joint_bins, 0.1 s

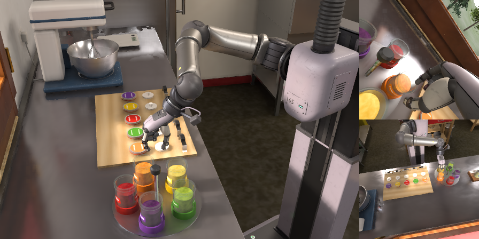R joints 109 36 73 99 -114 -78 87, 572 -85 1002, 1 0 -100, 94 -34 1, 18, tips 13 18 105, 13 61 105, 5 36 63, -8 34 55. Torso joints 768. Base. Camera 964 689 1658, -44 -72 -55, -85 52 0

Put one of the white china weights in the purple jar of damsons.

129 145 124 142 123 130 127 44 128 129 127 128 127 127 128 128 128 128 128 128 128 128 128 128
